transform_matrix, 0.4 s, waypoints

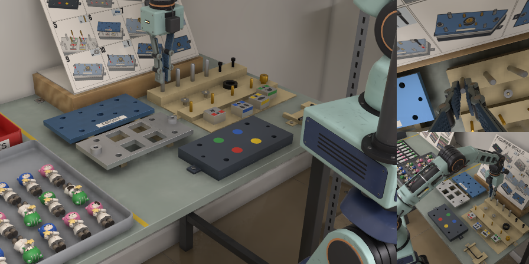R 646 189 877, 1 0 -100, 27 -96 0, 11. Base. Camera -579 741 1436, 77 -42 -48, -47 -88 2
matrix: 0.964 0.266 0.008 0.646 0.266 -0.964 0.001 0.189 0.008 0.001 -1.000 0.877; gripper: 0.011
base: 0.000 0.000 0.000

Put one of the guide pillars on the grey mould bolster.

matrix: 0.966 0.257 0.009 0.631 0.257 -0.966 0.002 0.190 0.009 0.000 -1.000 0.923; gripper: 0.000
